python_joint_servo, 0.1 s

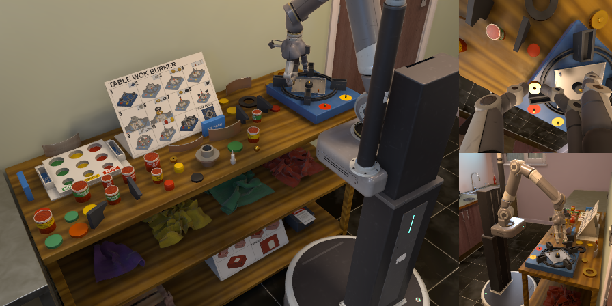R joints -19 15 -24 113 -10 63 29, 527 -18 155, 0 0 -100, 58 -82 0, 20, tips 0 -24 175, 30 102 174, 0 19 178, -30 103 174. Torso joints 743. Base. Camera -755 1002 1010, 70 -39 -60, -51 -86 -4
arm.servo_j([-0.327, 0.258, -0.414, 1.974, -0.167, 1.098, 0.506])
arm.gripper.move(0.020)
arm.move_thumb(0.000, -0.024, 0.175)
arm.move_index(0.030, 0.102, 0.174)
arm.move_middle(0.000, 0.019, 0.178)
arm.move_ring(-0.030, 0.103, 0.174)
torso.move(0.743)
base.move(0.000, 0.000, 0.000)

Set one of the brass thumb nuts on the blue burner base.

arm.servo_j([-0.233, 0.332, -0.399, 1.886, -0.145, 1.116, 0.281])
arm.gripper.move(0.005)
arm.move_thumb(0.000, -0.017, 0.173)
arm.move_index(0.030, 0.108, 0.170)
arm.move_middle(0.000, 0.008, 0.173)
arm.move_ring(-0.030, 0.108, 0.170)
